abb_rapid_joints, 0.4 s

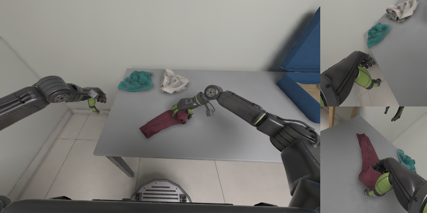R joints 57 40 -67 85 96 -59 -52, 490 -110 781, 1 6 -100, 11 99 6, 73, tips 15 2 125, 21 91 126, 4 90 126, -13 90 122, -28 92 108. L joints 61 74 -63 122 57 -66 45, 459 302 899, 0 0 -100, -100 9 0, 51, tips 15 -14 124, 21 -80 125, 4 -80 125, -13 -80 122, -28 -83 110. Torso joints 367. Base. Head 1 50. Camera 99 3 1331, 64 2 -77, 3 -100 0
T_ROB_R: MoveAbsJ [56.5,39.6,-67.5,85.4,95.7,-59.2,-51.8], vmax, fine, tool0;
T_ROB_R: g_MoveTo 73.0;
T_ROB_R: Set_thumb [15.2,2.3,124.9];
T_ROB_R: Set_index [21.2,90.6,125.6];
T_ROB_R: Set_middle [4.0,90.0,125.6];
T_ROB_R: Set_ring [-12.5,90.1,121.8];
T_ROB_R: Set_little [-27.6,91.9,108.3];
T_ROB_L: MoveAbsJ [60.5,74.1,-62.6,121.5,57.4,-65.6,45.1], vmax, fine, tool0;
T_ROB_L: g_MoveTo 51.4;
T_ROB_L: Set_thumb [15.2,-13.9,124.2];
T_ROB_L: Set_index [20.9,-80.0,125.2];
T_ROB_L: Set_middle [3.7,-80.5,125.4];
T_ROB_L: Set_ring [-12.7,-80.5,121.8];
T_ROB_L: Set_little [-27.7,-83.3,109.6];
Set_torso [366.9];
Set_base [0.0,0.0,0.0];
Set_head [1.5,49.9];

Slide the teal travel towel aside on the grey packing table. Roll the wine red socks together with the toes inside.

T_ROB_R: MoveAbsJ [56.1,39.9,-67.0,85.3,96.5,-59.2,-52.7], vmax, fine, tool0;
T_ROB_R: g_MoveTo 64.6;
T_ROB_R: Set_thumb [15.2,5.4,124.9];
T_ROB_R: Set_index [21.2,84.4,125.5];
T_ROB_R: Set_middle [4.0,84.7,125.3];
T_ROB_R: Set_ring [-12.5,84.7,121.7];
T_ROB_R: Set_little [-27.0,87.2,109.4];
T_ROB_L: g_MoveTo 51.6;
T_ROB_L: Set_thumb [15.4,-14.1,124.2];
T_ROB_L: Set_index [20.8,-79.3,125.2];
T_ROB_L: Set_middle [3.7,-80.4,125.4];
T_ROB_L: Set_ring [-12.7,-80.0,121.9];
T_ROB_L: Set_little [-27.6,-83.3,109.6];
Set_base [-0.1,0.0,0.0];
